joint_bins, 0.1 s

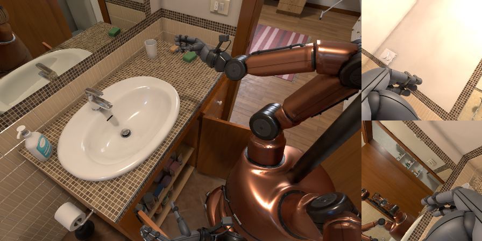R joints 61 -45 26 145 23 -29 82, 314 -413 883, 96 -24 12, -22 -97 -12, 81, tips 13 -10 103, 18 89 104, 3 90 105, -11 90 102. L joints 16 37 16 138 -33 -90 57, 483 51 685, 48 -87 15, -81 -50 -31, 81, tips 13 10 103, 18 -89 104, 3 -89 105, -11 -90 102. Torso joints 61. Camera 462 198 1249, -15 -61 -78, -97 25 -1

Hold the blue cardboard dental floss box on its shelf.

128 128 128 128 128 128 128 255 128 128 128 128 128 128 128 128 128 128 128 128 128 128 128 128 128 128 128 255 128 128 128 128 129 128 128 129 128 128 129 128 128
